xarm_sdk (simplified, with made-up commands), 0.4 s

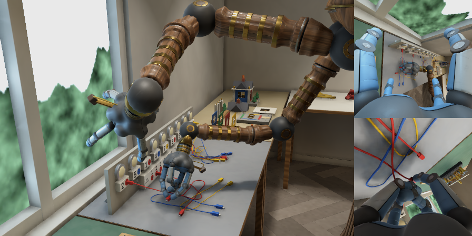R 679 188 65, 6 64 -77, 8 76 64, 0, tips 0 18 151, 13 0 178, 0 -24 110, -14 0 177. L 704 455 438, 61 -61 -51, 56 -13 82, 195, tips 0 110 179, 110 0 179, 0 -110 179, -110 0 179. Base. Camera 186 1276 747, 37 -88 -29, -93 -38 -3
right.set_servo_cartesian([678.9, 188.1, 64.7, 140.1, -0.2, 174.2])
right.set_gripper_position(0)
right.move_thumb(0.0, 18.0, 151.4)
right.move_index(13.1, 0.2, 178.1)
right.move_middle(0.0, -23.7, 109.9)
right.move_ring(-13.6, -0.1, 177.3)
left.set_servo_cartesian([704.4, 455.3, 438.4, 121.9, 15.3, 54.2])
left.set_gripper_position(850)
left.move_thumb(0.0, 109.7, 178.8)
left.move_index(109.8, 0.0, 178.8)
left.move_middle(0.0, -109.8, 178.8)
left.move_ring(-109.8, 0.0, 178.8)
base.move(0.0, 0.0, 0.0)

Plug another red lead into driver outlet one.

right.set_servo_cartesian([699.3, 134.1, 66.5, 139.9, 0.0, 148.8])
right.move_thumb(0.0, 22.6, 147.0)
right.move_index(-5.4, 0.2, 166.3)
right.move_middle(0.0, -26.2, 113.7)
right.move_ring(4.5, -0.1, 165.6)
left.set_servo_cartesian([703.9, 455.1, 438.8, 121.9, 15.3, 54.2])
base.move(0.1, 0.0, 0.0)
